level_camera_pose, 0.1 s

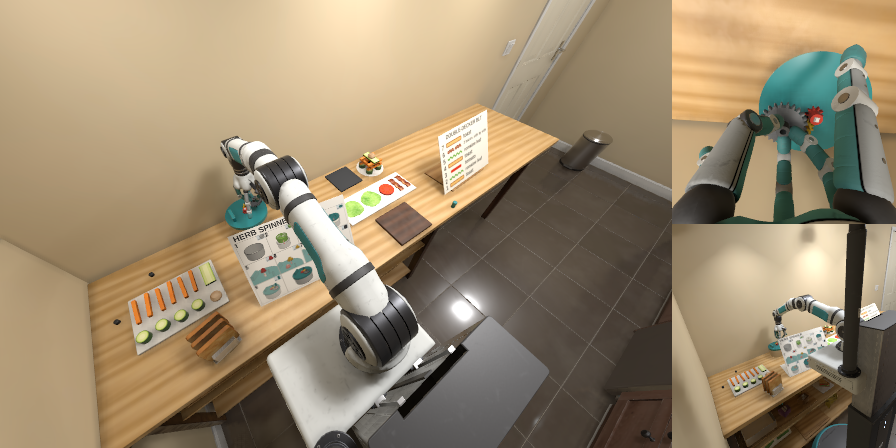R -355 738 715, -1 100 1, -97 -1 24, 12, tips 0 -14 146, 95 -31 143, 8 11 146, -9 12 146, -100 -33 140. Base. Camera 1740, 0 79 62, 100 0 0
R411685429499600501403499524012t500500500i500500500m500500500r500500500l500500500 B500500500

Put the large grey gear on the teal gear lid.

R411686429499600501403499524000t500509495i504498496m496495497r504493496
